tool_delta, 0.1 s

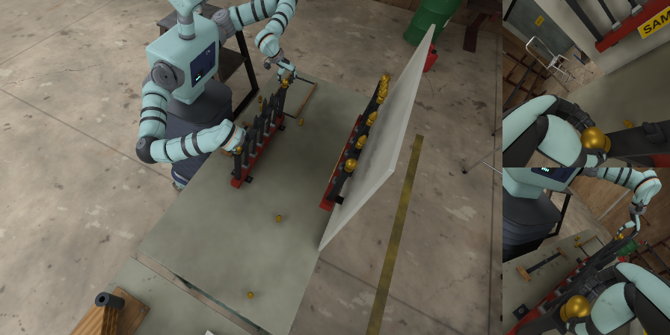R -22 756 580, 0 100 0, 40 0 92, 28, tips 12 18 105, 20 58 106, 6 58 106. L 178 758 948, 0 100 0, -100 0 -5, 28, tips 13 -19 105, 20 -59 105, 5 -60 105. Base. Camera 1015, 3 84 54, 100 -4 0

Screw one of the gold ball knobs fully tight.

R501500501500500533484t501510498i500499499m500497498 L500500500500500533484t500488497i499504499m500505498 B500500500
